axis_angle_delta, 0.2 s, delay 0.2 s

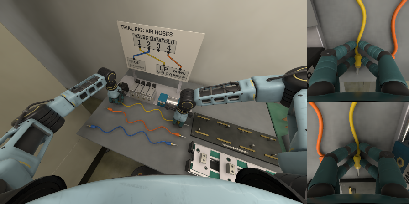R 390 -156 16, 0 0 -100, 92 -39 0, 2, tips 19 -8 132, 19 10 132, -19 10 130, -19 -14 130. L 552 219 16, -1 0 -100, -92 40 0, 2, tips 19 8 132, 19 -11 132, -19 -12 130, -19 14 131. Base. Head -2 54. Camera 125 -2 587, 59 -2 -81, -3 -100 0

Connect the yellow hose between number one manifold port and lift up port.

right position: 0.0 0.0 -0.1; rotation: -0.66 0.75 -0.02 0.2; gripper: 0.0; thumb: 0.0 3.4 -2.6; index: 0.0 -4.7 -4.3; middle: 0.0 -4.1 -3.4; ring: 0.0 4.3 -3.4
left position: 0.0 0.0 -0.1; rotation: 0.98 -0.18 -0.02 0.2; gripper: 0.0; thumb: 0.0 -3.4 -2.5; index: 0.0 4.7 -4.1; middle: 0.0 4.2 -3.3; ring: 0.0 -4.4 -3.5
